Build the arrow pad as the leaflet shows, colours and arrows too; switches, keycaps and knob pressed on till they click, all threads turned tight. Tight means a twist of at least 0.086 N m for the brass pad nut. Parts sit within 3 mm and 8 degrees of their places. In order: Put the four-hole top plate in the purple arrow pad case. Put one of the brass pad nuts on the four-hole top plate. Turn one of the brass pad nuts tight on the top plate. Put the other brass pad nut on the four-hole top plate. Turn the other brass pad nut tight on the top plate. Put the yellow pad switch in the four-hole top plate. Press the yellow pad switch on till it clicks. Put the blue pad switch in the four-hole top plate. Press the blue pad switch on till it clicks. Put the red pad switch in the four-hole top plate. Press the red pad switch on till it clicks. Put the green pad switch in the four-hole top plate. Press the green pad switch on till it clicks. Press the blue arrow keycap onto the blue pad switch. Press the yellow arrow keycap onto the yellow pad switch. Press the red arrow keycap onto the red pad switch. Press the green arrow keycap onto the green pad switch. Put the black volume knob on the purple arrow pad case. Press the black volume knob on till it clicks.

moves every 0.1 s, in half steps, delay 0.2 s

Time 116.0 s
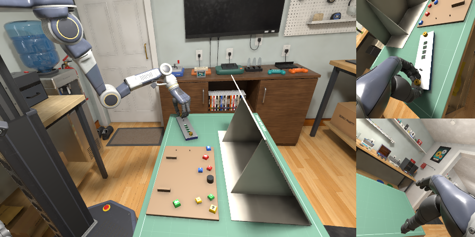C529 R442552278556577468567436462096t515488623i521606624m504606625r487607622l472604602e357486253 L495607454499600500422500562021t515471625i524436625m506436626r490461563l478461558e411570437

L498498497500406500500r500499501
L501500497500410500500r500499501
L502502496503410501500r500500501
L501500497501410502500r500500501
L501500497500408500500
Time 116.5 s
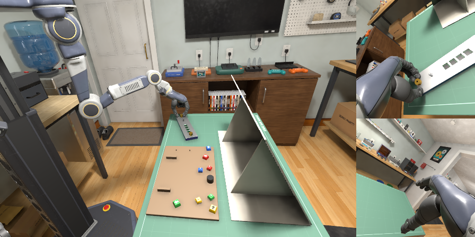C529 R442553277556577468567436462096t515488623i521606624m504606625r487607622l472604602e357486253 L494606454500600499404500472021t515471625i524435625m506436626r490460565l478461560e398573423

L502500499500404500500
L502500499501398502500e575492537
L502500499501394502500
L501498502501398502500
L503498501499410503500
